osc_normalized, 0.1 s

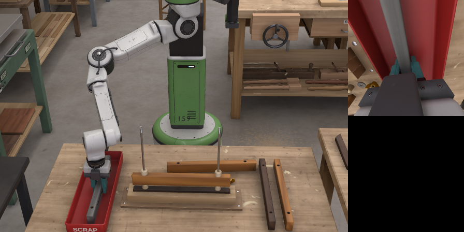R 800 -307 760, 0 0 -100, 0 -100 0, 28. Base. Camera 2206 86 1967, -85 -6 -53, -6 100 -2

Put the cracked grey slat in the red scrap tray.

[0.000, 0.000, 0.000, 0.000, 0.000, 0.000, 0.08, 0.000, 0.000, 0.000]
